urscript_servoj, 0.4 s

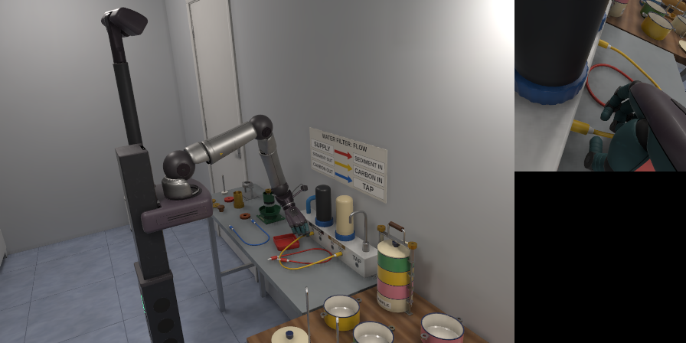R joints -2 76 17 83 101 -57 -4, 566 -4 860, 24 -4 -97, -14 -99 0, 13, tips 18 27 108, 17 66 108, 6 43 74, -10 40 65, -21 39 59. Torso joints 872. Base. Camera -214 -1380 1701, 37 87 -32, 91 -41 -9
servoj([-0.0377, 1.3269, 0.2892, 1.4558, 1.7677, -0.9936, -0.0638])
rq_move(221)
set_thumb([0.018, 0.027, 0.108])
set_index([0.017, 0.066, 0.108])
set_middle([0.006, 0.043, 0.074])
set_ring([-0.010, 0.040, 0.065])
set_little([-0.021, 0.039, 0.059])
set_torso([0.872])
set_base([0.000, 0.000, 0.0000])

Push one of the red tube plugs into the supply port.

servoj([-0.0268, 1.1525, 0.1795, 1.8162, 1.3211, -0.7747, 0.1473])
rq_move(227)
set_thumb([0.018, 0.028, 0.106])
set_index([0.017, 0.065, 0.108])
set_ring([-0.010, 0.040, 0.066])
set_base([-0.001, 0.000, -0.0001])
